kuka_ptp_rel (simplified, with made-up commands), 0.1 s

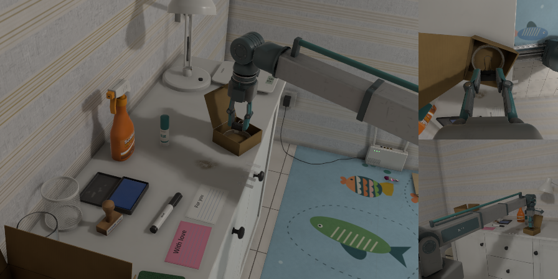R joints 19 93 208 208 0 -93 -105, 877 -285 872, 0 0 -100, -100 8 0, 31. Torso joints 560. Camera 655 843 1619, 21 -79 -58, -95 -30 6

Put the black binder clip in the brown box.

PTP_REL {A1 0.08, A2 -0.62, A3 0.0, A4 0.0, A5 0.00, A6 0.61, A7 -0.08}
GRIP(22.8)
